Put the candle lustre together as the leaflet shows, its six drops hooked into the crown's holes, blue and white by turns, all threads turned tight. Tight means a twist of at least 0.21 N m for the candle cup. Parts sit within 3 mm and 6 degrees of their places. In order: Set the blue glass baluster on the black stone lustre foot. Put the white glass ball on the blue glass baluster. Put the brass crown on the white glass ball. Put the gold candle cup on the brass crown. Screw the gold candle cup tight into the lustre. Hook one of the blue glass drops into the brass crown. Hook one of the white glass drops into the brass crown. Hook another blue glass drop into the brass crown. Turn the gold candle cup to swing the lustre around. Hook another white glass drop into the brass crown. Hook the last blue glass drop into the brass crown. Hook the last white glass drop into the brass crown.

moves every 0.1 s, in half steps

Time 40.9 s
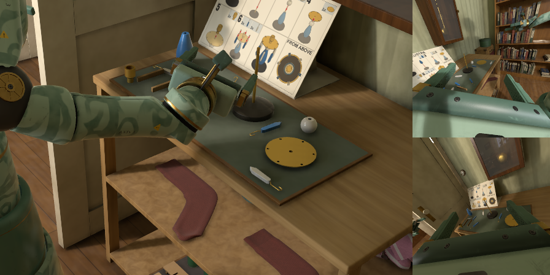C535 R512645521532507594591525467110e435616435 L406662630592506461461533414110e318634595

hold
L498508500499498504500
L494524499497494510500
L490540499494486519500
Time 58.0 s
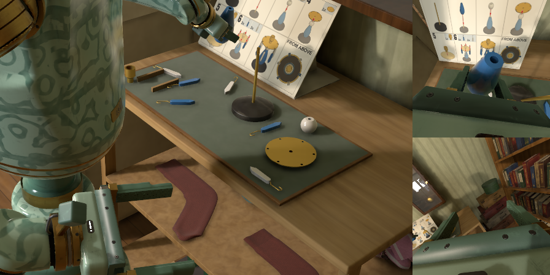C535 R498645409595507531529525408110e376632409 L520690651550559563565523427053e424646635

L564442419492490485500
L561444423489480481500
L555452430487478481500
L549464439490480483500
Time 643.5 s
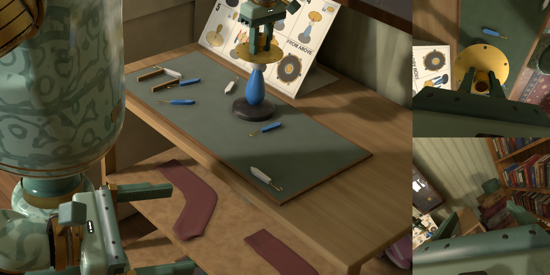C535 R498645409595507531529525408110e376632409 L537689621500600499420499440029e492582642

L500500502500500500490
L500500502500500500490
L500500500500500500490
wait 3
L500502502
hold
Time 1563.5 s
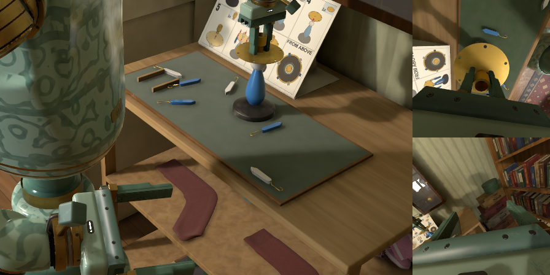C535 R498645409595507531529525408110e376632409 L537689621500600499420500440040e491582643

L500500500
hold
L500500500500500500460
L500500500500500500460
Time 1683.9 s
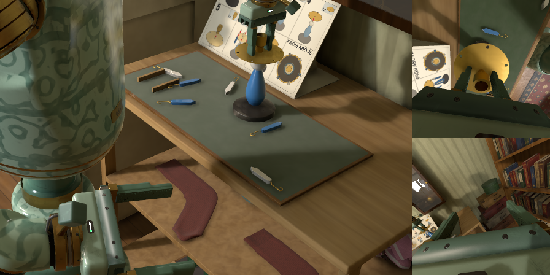C535 R498645409595507531529525408110e376633409 L537689621500600499420500440030e491582642

L500500500498500500470
hold
hold
L500500500500500500500
hold
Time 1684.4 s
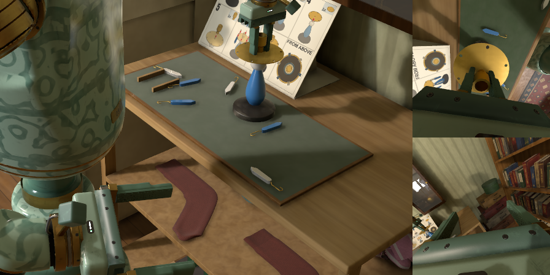C535 R498645409595507531529525408110e376633409 L537689621500600499420500440029e491582642

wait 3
L498502500
hold
hold
L500502500500500500515
hold
L500500502
hold
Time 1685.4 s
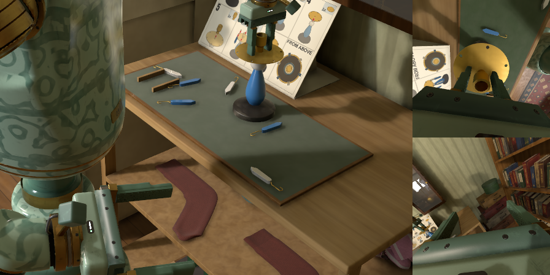C535 R498645409595507531529525408110e376633409 L537689621500600499420500440044e491582642

L498500500
hold
L498500500500500500460
L500500500500500500460
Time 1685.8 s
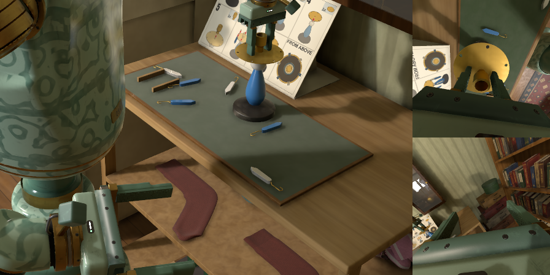C535 R498645409595507531529525408110e376633409 L537689621500600499420500440039e491582642

L500500500500500500461
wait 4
L500502500
hold
hold
hold
L500502500500500500515
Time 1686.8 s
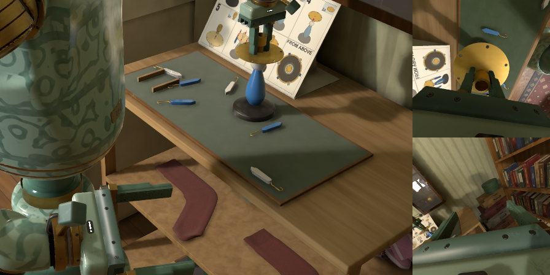C535 R498645409595507531529525408110e376633409 L537689621500600499420500440029e491582642

L500500500
hold
hold
L500500500500500500460
L500500500500500500460
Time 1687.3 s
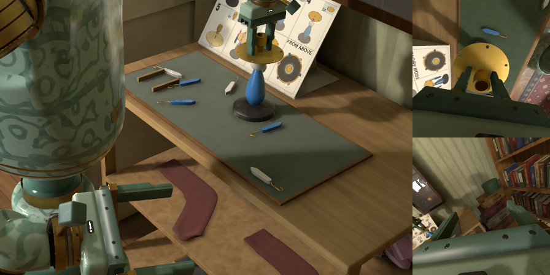C535 R498645409595507531529525408110e376633409 L537689621500600499420500440030e491582642

L500500500500500500471
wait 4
L500502500
hold
hold
L500502500500500500515
hold
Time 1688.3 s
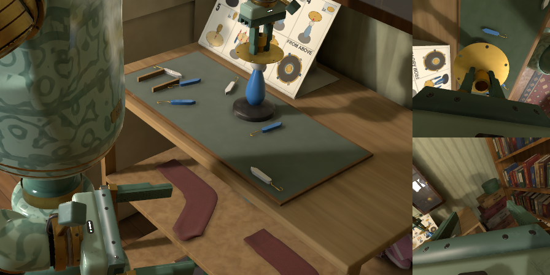C535 R498645409595507531529525408110e376633409 L537689621500600499420500440040e491582642

hold
L498500500
L498500500500500500460
L500500500500500500460
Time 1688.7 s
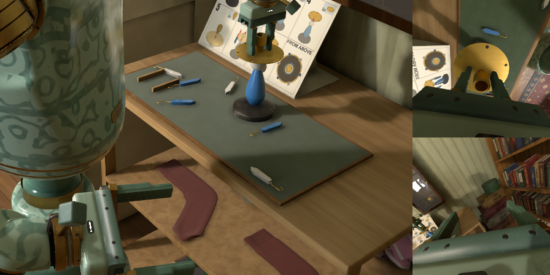C535 R498645409595507531529525408110e376633409 L537689621500600499420500440030e491582642

L500500500500500500471
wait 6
L500502500
hold
hold
L500502500500500500515
hold
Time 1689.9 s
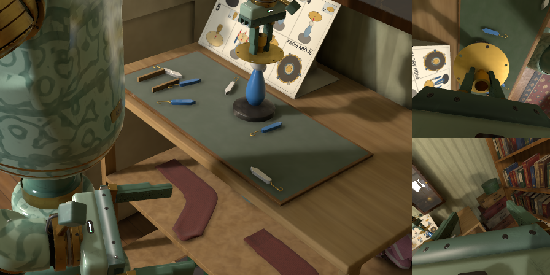C535 R498645409595507531529525408110e376633409 L537689621500600499420500440034e491582642

L500500500
hold
L498500500498500500460
L498500500498500500460
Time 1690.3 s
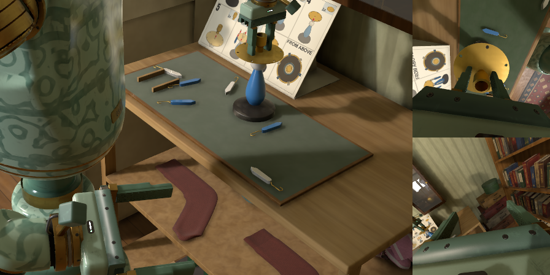C535 R498645409595507531529525408110e376633409 L537689621500600499420499440029e491582642

L500500500500500500460
L500500500500500500490
L500500500500500500490
L500500500500500500490
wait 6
L500502500
hold
